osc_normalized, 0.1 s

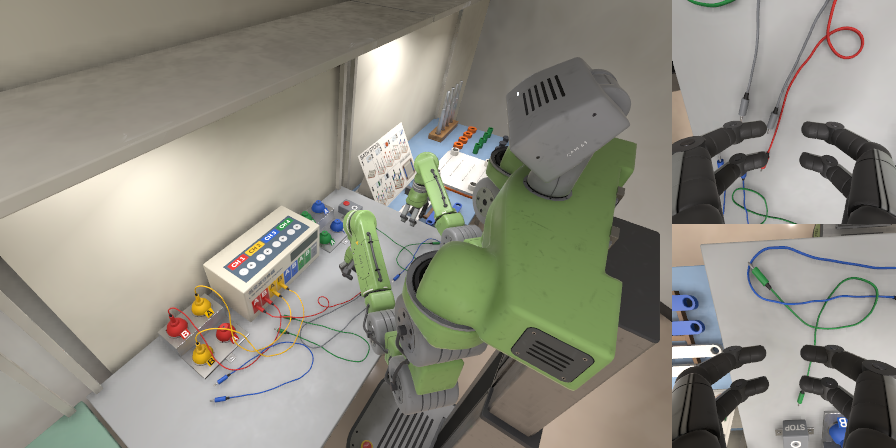R 362 -451 100, 0 0 -100, 2 100 0, 33, tips 19 -25 131, 18 24 130, -18 24 130, -18 -24 130. L 383 -109 67, -6 -5 -100, 100 2 -7, 33, tips 19 24 131, 18 -25 130, -18 -25 130, -18 25 131. Base. Camera 59 535 977, 41 -61 -68, -82 -58 3

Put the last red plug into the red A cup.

[0.000, -0.002, -0.001, 0.000, 0.000, 0.000, 0.48, 0.000, 0.000, 0.000, 0.000, 0.000, 0.000, 0.000, 0.000, 0.000, 0.000, 0.000, 0.000, -0.047, -0.109, -0.034, 0.015, -0.030, -0.123, 0.47, 0.000, 0.000, 0.000, 0.000, 0.000, 0.000, 0.000, 0.000, 0.000, 0.000, 0.000, 0.000, 0.000, 0.000, 0.000]
